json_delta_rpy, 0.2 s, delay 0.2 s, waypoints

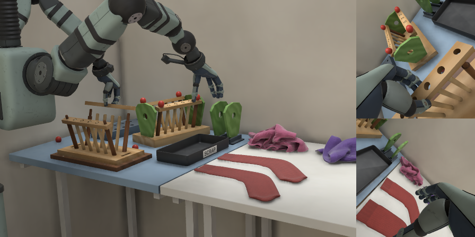R 502 -358 252, -1 0 -100, 100 0 -1, 81, tips 13 -10 103, 18 89 104, 3 90 105, -11 90 102. L 457 78 192, -25 -3 -97, -95 -17 25, 24, tips 13 -18 105, 20 -55 106, 5 -54 105, -8 -36 47. Base. Camera -658 -1449 531, 67 71 -21, 72 -70 -4

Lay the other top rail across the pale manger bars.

{"right": {"position": {"x": -0.1, "y": -0.2, "z": 0.2}, "rotation": {"roll": 0.0, "pitch": -0.4, "yaw": 0.0}}, "left": {"position": {"x": 2.8, "y": 3.4, "z": -9.0}, "rotation": {"roll": -0.4, "pitch": 0.6, "yaw": -0.5}, "grip": 0.11, "thumb": {"thumb_x": 0.8, "thumb_y": -11.4, "thumb_z": -2.5}, "index": {"index_x": -0.2, "index_y": 5.4, "index_z": -1.5}, "middle": {"middle_x": 0.1, "middle_y": 5.3, "middle_z": -1.6}, "ring": {"ring_x": 0.0, "ring_y": 0.3, "ring_z": 0.7}}, "base": {"forward": 0.2, "left": -0.8, "turn_left": 0.0}}
